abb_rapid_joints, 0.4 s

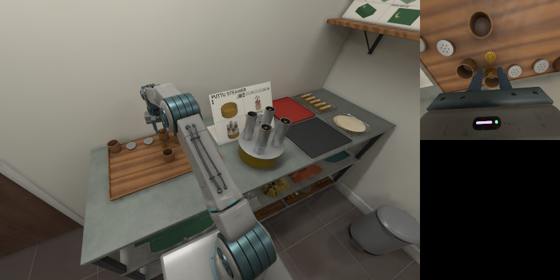R joints -7 54 3 58 -3 68 18, 722 98 957, 1 0 -100, 13 99 0, 33. Torso joints 530. Base. Head -23 44. Camera -1 118 1544, 66 -28 -70, -39 -92 0
MoveAbsJ [-7.1,53.7,2.9,58.0,-2.8,67.9,17.6], vmax, fine, tool0;
g_MoveTo 33.1;
Set_torso [529.6];
Set_base [0.0,0.0,0.0];
Set_head [-23.1,44.4];

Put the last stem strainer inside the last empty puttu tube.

MoveAbsJ [-7.2,53.7,2.9,58.1,-2.8,67.9,17.6], vmax, fine, tool0;
g_MoveTo 0.1;
